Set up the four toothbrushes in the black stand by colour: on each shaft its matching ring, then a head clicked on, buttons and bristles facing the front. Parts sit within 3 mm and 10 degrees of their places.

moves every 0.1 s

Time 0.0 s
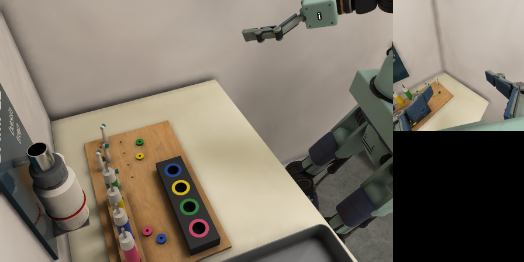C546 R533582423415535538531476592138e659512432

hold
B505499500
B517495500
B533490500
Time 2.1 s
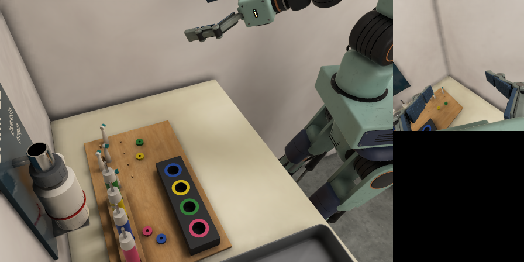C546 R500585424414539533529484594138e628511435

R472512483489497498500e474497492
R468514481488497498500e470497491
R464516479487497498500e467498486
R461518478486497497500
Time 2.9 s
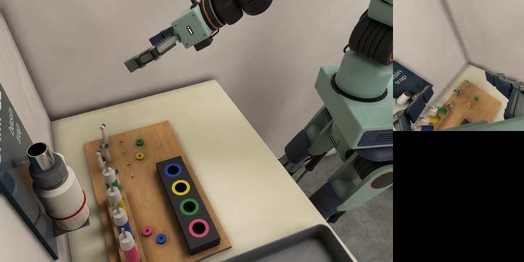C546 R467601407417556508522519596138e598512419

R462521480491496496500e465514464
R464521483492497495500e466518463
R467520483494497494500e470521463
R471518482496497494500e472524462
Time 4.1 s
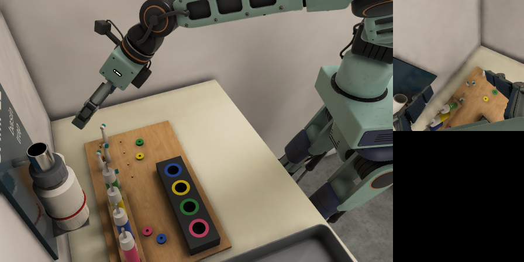C546 R443620385438579502520513597138e571545372

R503504486507500495500e500524479
R504503488507500496500e500520483
R504502489506501497500e501517486
R503501492504501498500e501513490
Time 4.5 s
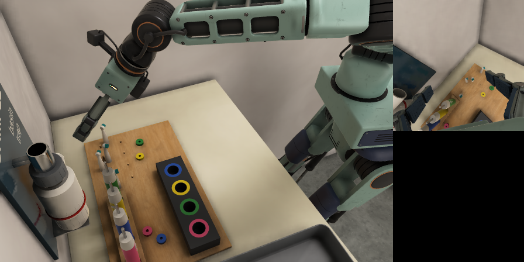C546 R445621379443582511522502598138e571554364

R503501494503500498500e501509493
hold
hold
hold
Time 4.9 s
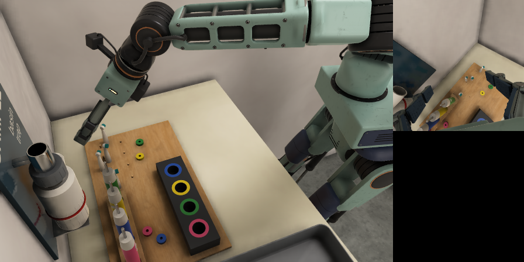C546 R445621378444582512522500598138e571557362

R505501490500504498460
R511502478499507496460
R516503467498510495460
R518503463498512494460
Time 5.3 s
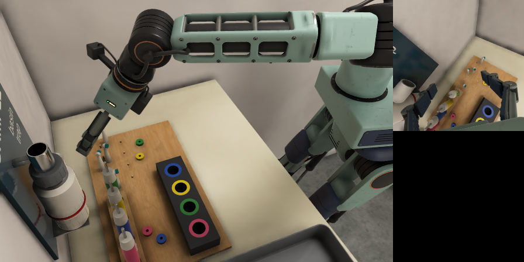C546 R451622368451585517533500594115e572561359

R519505460498513493460
R518506460497513493460
R515506461496513493460
R511506465496512494461
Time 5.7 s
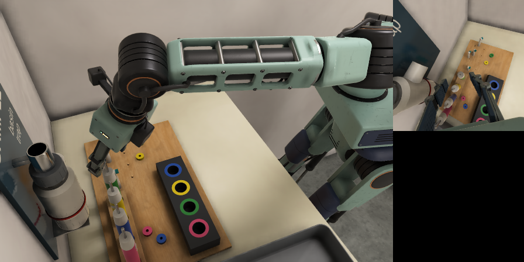C546 R458624351463590522551500586057e569569357

R505507471496511494500
R500507479497509495500
R498508490498505497500
R499508497498502499500
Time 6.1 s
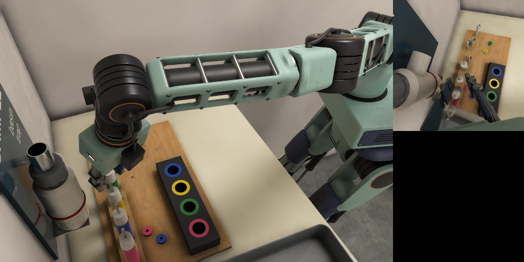C546 R458627343471593523561499580040e558575363

R500504500
hold
hold
hold
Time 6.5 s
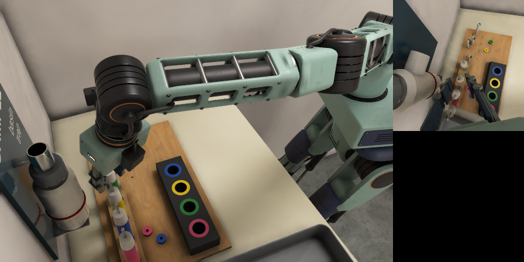C546 R458628343471593522561500579040e558575363

R500510500
R500521500
R500530500500499500500
R500533500
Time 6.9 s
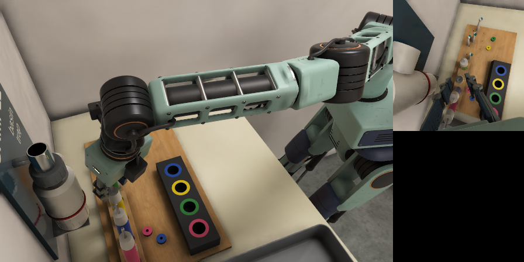C546 R459638344471593522560500580040e560578360

R500528500
R500519500
R500509500
hold
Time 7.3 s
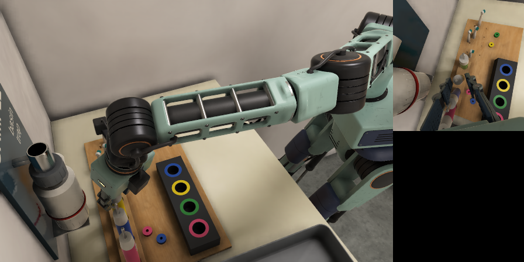C546 R458645343471593522560500580040e561582358

R500500500
R500500500499500500476
R500501500
hold
hold
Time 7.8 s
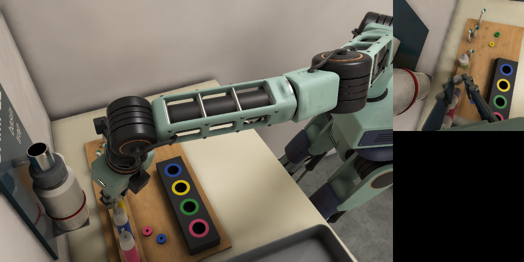C546 R458645344471593521560501580027e561581358

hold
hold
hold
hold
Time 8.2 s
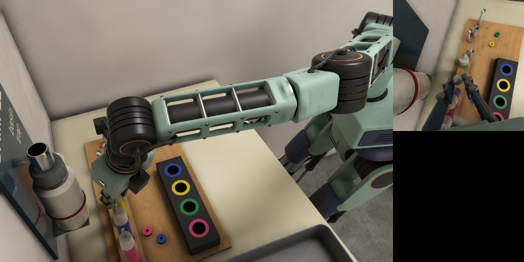C546 R458645343471593521560501580026e561581358

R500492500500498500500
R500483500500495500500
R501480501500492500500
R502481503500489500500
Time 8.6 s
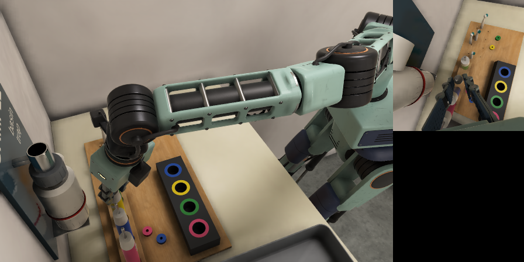C546 R459639344469593519554501584028e563578358

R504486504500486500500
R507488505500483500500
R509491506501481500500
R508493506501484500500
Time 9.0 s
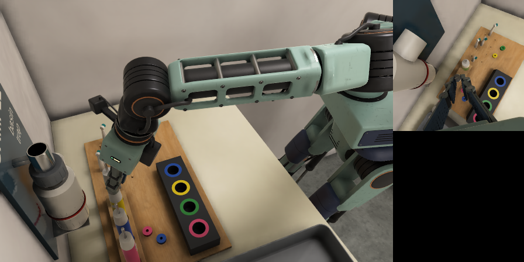C546 R461634346466593511532500595016e571569356

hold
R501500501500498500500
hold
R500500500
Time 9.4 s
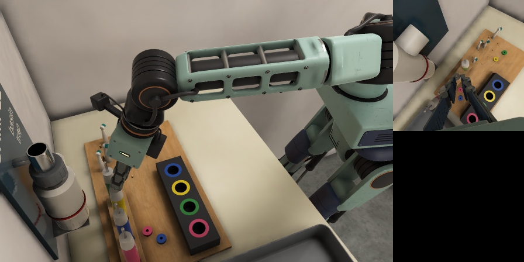C546 R462634347465593508524500597016e573566356

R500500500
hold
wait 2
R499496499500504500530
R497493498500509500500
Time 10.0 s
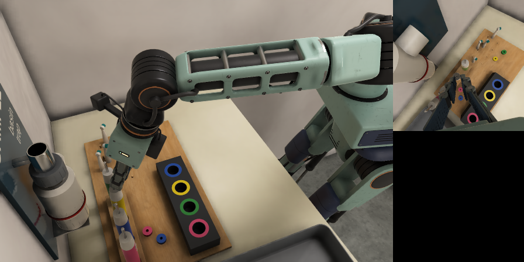C546 R462633346465593509527500596017e573566356

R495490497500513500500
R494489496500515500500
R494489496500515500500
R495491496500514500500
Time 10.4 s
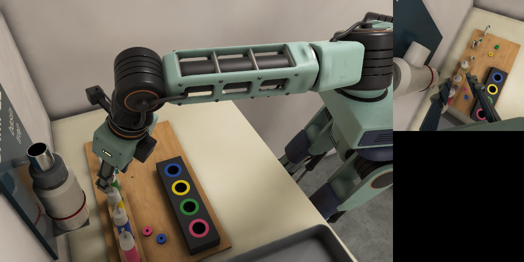C546 R460628345468593517547500588046e566571358

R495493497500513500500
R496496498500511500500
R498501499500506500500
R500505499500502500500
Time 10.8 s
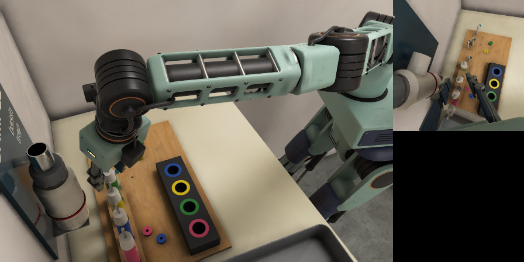C546 R458627344471593522560500580046e559574363

R500504500
hold
hold
hold
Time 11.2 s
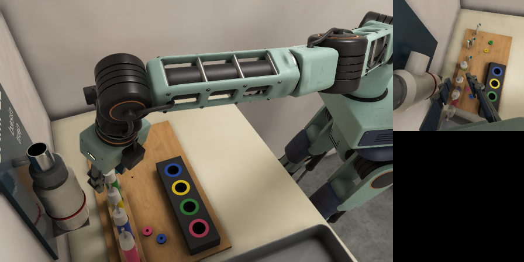C546 R458628344471593522560500580046e558575363

R500503498
R499506497
R498513498
R499520498
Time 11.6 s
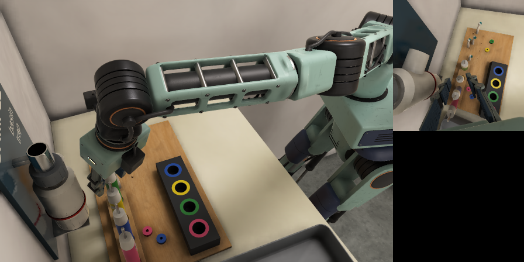C546 R458631343471593522560500580046e558577362

R500527498
R500531499
R499527500
R499518500
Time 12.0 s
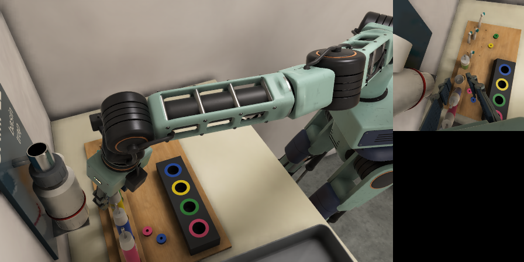C546 R458642343471593522560500580046e559582360

R501509501
hold
hold
R500500500500500500470
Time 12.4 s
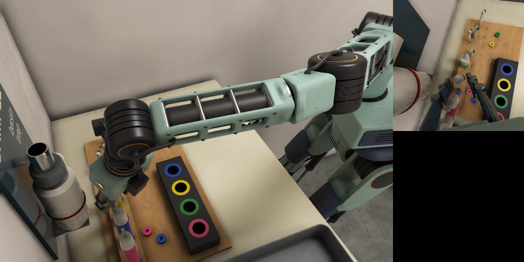C546 R458645343471593522560500580046e560582359

hold
R500501500
hold
hold
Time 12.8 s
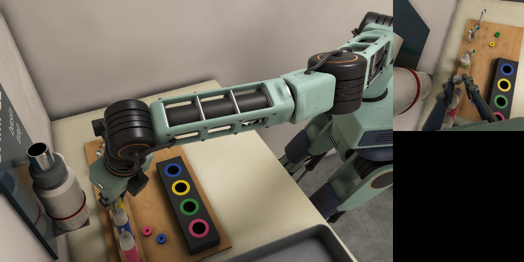C546 R458645343471593522560500580027e560582359

hold
hold
hold
R500492500500498500500
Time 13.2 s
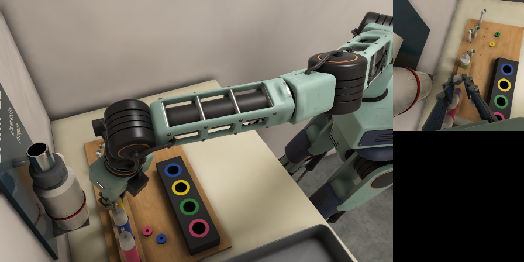C546 R458645343471593522560500580026e560582359

R500484500500495500500
R500480500500491500500
R500481499500488500500
R502484498500485500500
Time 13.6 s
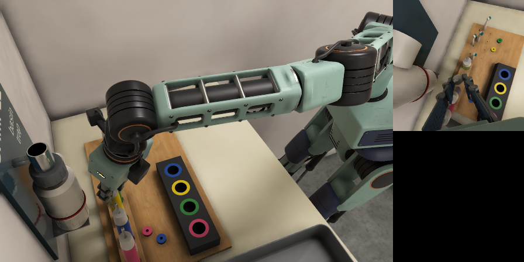C546 R458638343469593518550500587026e563577358

R504488500500483500500
R506491503500482500500
R507492505500481500500
R509494506500481500500
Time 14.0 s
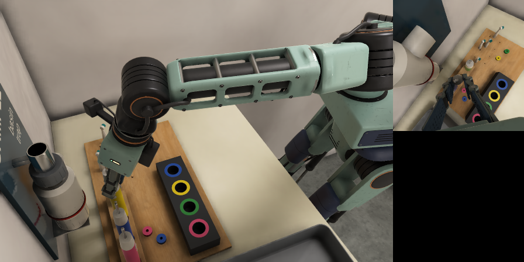C546 R460634343465593510528500596026e570568357

R510495506501481500500
R511495508501481500500
R512495508500481499500
R512496509500481499500
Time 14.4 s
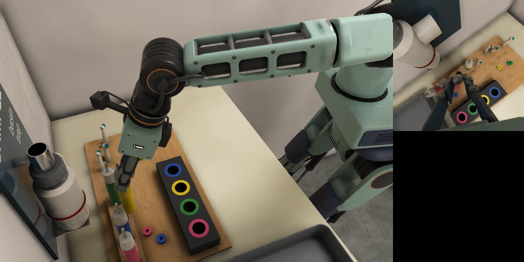C546 R465632347464593498495500600026e577558358

R512497508500481499500
R512497509500480500500
R512497510500480500500
R513497510500481499500
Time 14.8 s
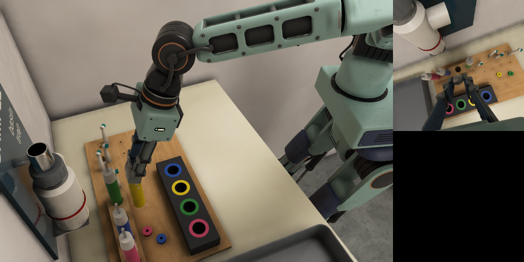C546 R470631350466593489469500595026e579548364

R513498509500481499500
R513498509500481499500
R512498510500481499500
R512498510500480500500
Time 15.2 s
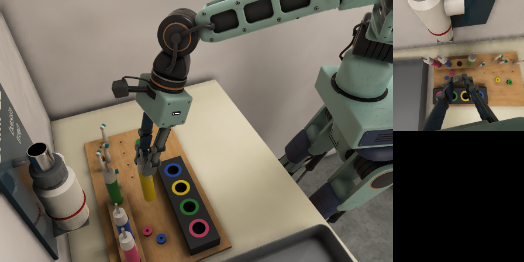C546 R476630355472594479440501580026e579540371

R512498510500481500500
R513498509500481499500
R512498509500481499500
R512499509500480500500
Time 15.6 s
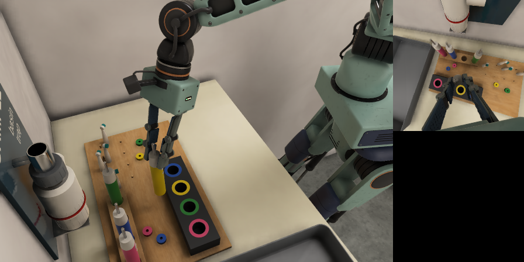C546 R481629358479594472422501563026e578535379

R512499509499480500500
R511499508499481499500
R511500508500481499500
R510500507500481500500
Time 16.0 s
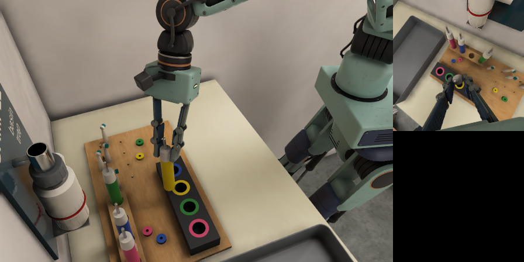C546 R486629362489594467407502537026e575532384

R510500507500481500500
R509501507500482499500
R508503506499484499500
R506504505499487499500
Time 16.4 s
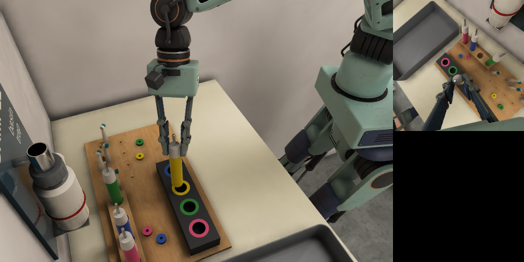C546 R490630365499594465400502510026e572532388

R505506504500489500500
R503508502500493500500
R502510501
R500508500
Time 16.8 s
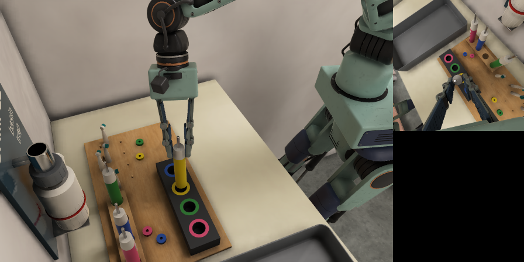C546 R492633367504593464400503496026e569533389

R500505500e500503496
R500502500
R500501500
hold
